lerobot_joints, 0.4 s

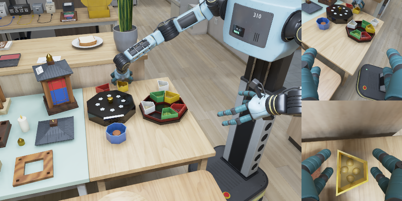R joints 45 39 -54 52 31 -91 -148, 484 -505 859, -22 -53 -82, -93 37 1, 69, tips 19 -42 131, 19 42 132, -19 43 131, -19 -43 131. L joints 6 39 13 109 -81 98 -140, 422 235 1096, 11 -83 -54, -96 -22 15, 112, tips 19 66 131, 19 -66 131, -19 -66 131, -19 66 131. Torso joints 803. Base. Camera 1037 668 1611, -44 -69 -57, -84 54 0
{"right_j1.pos": 45.2, "right_j2.pos": 39.4, "right_j3.pos": -54.1, "right_j4.pos": 51.6, "right_j5.pos": 30.8, "right_j6.pos": -90.8, "right_j7.pos": -147.9, "right_grip.pos": 61, "right_thumb_x.pos": 18.6, "right_thumb_y.pos": -42.3, "right_thumb_z.pos": 131.3, "right_index_x.pos": 18.6, "right_index_y.pos": 42.5, "right_index_z.pos": 131.5, "right_middle_x.pos": -18.6, "right_middle_y.pos": 42.5, "right_middle_z.pos": 131.2, "right_ring_x.pos": -18.6, "right_ring_y.pos": -42.5, "right_ring_z.pos": 131.2, "left_j1.pos": 6.1, "left_j2.pos": 38.9, "left_j3.pos": 13.2, "left_j4.pos": 109.5, "left_j5.pos": -81.4, "left_j6.pos": 97.9, "left_j7.pos": -139.7, "left_grip.pos": 100, "left_thumb_x.pos": 18.6, "left_thumb_y.pos": 66.1, "left_thumb_z.pos": 131.0, "left_index_x.pos": 18.6, "left_index_y.pos": -66.2, "left_index_z.pos": 131.0, "left_middle_x.pos": -18.6, "left_middle_y.pos": -66.2, "left_middle_z.pos": 131.0, "left_ring_x.pos": -18.6, "left_ring_y.pos": 66.2, "left_ring_z.pos": 131.0, "t1.pos": 802.9, "forward.pos": 0.0, "left.pos": 0.0, "turn_left.pos": 0.0}

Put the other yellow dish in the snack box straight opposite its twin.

{"right_j1.pos": 44.7, "right_j2.pos": 38.3, "right_j3.pos": -54.3, "right_j4.pos": 49.5, "right_j5.pos": 30.4, "right_j6.pos": -88.6, "right_j7.pos": -147.6, "right_grip.pos": 62, "right_thumb_x.pos": 18.6, "right_thumb_y.pos": -42.6, "right_thumb_z.pos": 131.3, "right_index_x.pos": 18.6, "right_index_y.pos": 42.9, "right_index_z.pos": 131.5, "right_middle_x.pos": -18.6, "right_middle_y.pos": 42.1, "right_middle_z.pos": 131.1, "right_ring_x.pos": -18.6, "right_ring_y.pos": -42.9, "right_ring_z.pos": 131.2, "left_j1.pos": 6.1, "left_j2.pos": 38.9, "left_j3.pos": 13.2, "left_j4.pos": 109.5, "left_j5.pos": -81.4, "left_j6.pos": 97.9, "left_j7.pos": -139.7, "left_grip.pos": 100, "left_thumb_x.pos": 18.6, "left_thumb_y.pos": 66.1, "left_thumb_z.pos": 131.0, "left_index_x.pos": 18.6, "left_index_y.pos": -66.2, "left_index_z.pos": 131.0, "left_middle_x.pos": -18.6, "left_middle_y.pos": -66.2, "left_middle_z.pos": 131.0, "left_ring_x.pos": -18.6, "left_ring_y.pos": 66.2, "left_ring_z.pos": 131.0, "t1.pos": 802.9, "forward.pos": 0.0, "left.pos": 0.0, "turn_left.pos": 0.0}
